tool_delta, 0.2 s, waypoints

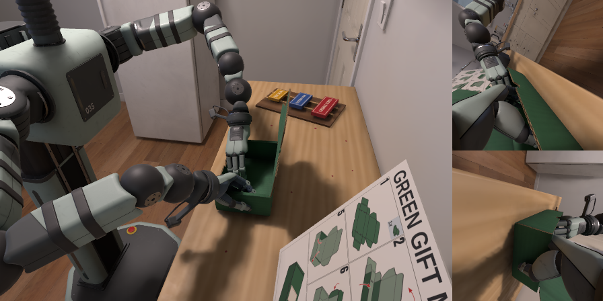R 29 488 442, 74 65 -17, 13 12 98, 3, tips 11 35 103, 16 52 104, 2 50 105, -11 48 101. L 18 500 582, 19 98 -8, 24 3 97, 66, tips 12 0 104, 18 -79 105, 3 -78 105, -10 -79 102. Base. Camera 1399, -2 60 80, 100 4 0

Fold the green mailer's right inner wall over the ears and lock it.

R495500502499500500497t500499500i500501500m499500500r500501500 L499501509500500499499t500500500i500500500m500500500r500500500 B500500500
